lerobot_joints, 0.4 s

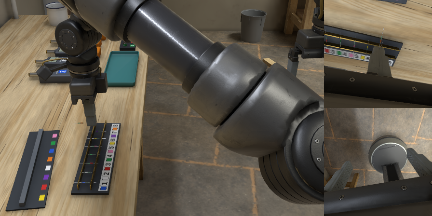R joints 141 -13 -130 97 -30 43 -154, 455 44 1004, 0 0 -100, 0 -100 0, 110. L joints -45 135 13 86 -50 34 26, 515 544 914, -1 -3 -100, 99 -12 0, 0. Torso joints 637. Camera -256 475 1397, 85 -11 -51, -12 -99 0
{"right_j1.pos": 141.3, "right_j2.pos": -12.8, "right_j3.pos": -130.3, "right_j4.pos": 97.4, "right_j5.pos": -30.1, "right_j6.pos": 43.4, "right_j7.pos": -154.2, "right_grip.pos": 100, "left_j1.pos": -44.9, "left_j2.pos": 135.4, "left_j3.pos": 13.4, "left_j4.pos": 86.4, "left_j5.pos": -49.7, "left_j6.pos": 34.2, "left_j7.pos": 25.6, "left_grip.pos": 0, "t1.pos": 636.7}

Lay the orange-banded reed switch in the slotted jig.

{"right_j1.pos": 141.4, "right_j2.pos": -12.9, "right_j3.pos": -130.2, "right_j4.pos": 97.3, "right_j5.pos": -30.2, "right_j6.pos": 43.4, "right_j7.pos": -154.2, "right_grip.pos": 100, "left_j1.pos": -50.2, "left_j2.pos": 139.6, "left_j3.pos": 18.1, "left_j4.pos": 84.6, "left_j5.pos": -47.4, "left_j6.pos": 34.8, "left_j7.pos": 29.3, "left_grip.pos": 0, "t1.pos": 636.7}
